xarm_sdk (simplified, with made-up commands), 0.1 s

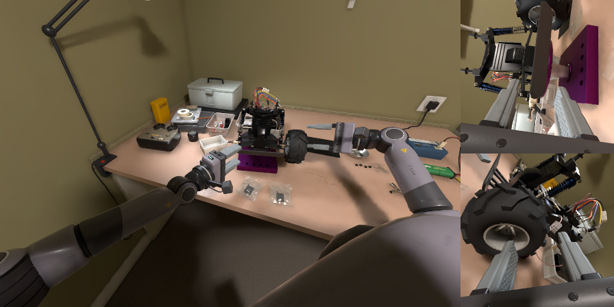R 460 -500 147, 79 57 -22, 43 -27 86, 56. L 513 -237 115, 37 -93 -4, 1 4 -100, 48. Camera 136 -37 450, 71 -34 -61, -43 -90 0
right.set_servo_cartesian([459.9, -500.4, 146.9, 104.4, -27.6, 118.8])
right.set_gripper_position(506)
left.set_servo_cartesian([512.7, -236.8, 114.5, -92.2, 1.3, -158.1])
left.set_gripper_position(438)

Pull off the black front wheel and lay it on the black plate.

right.set_servo_cartesian([469.4, -484.7, 148.1, 104.3, -27.5, 118.8])
left.set_servo_cartesian([522.0, -260.6, 108.8, -92.2, 1.3, -158.2])
